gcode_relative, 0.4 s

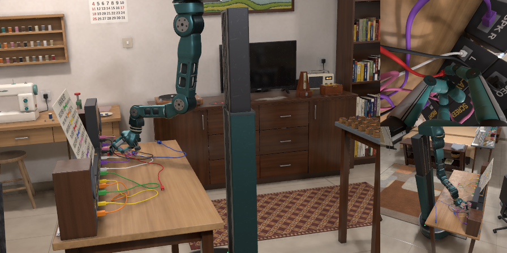R 475 -179 38, 79 7 -60, 60 6 80, 21, tips 0 30 105, 10 6 149, -13 8 150. Base. Camera 184 1848 628, -4 -97 -23, -100 6 -5

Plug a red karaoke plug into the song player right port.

G91 G1 X12.4 Y1.4 Z0.5 A0.0 B0.6 C0.0 S5.7
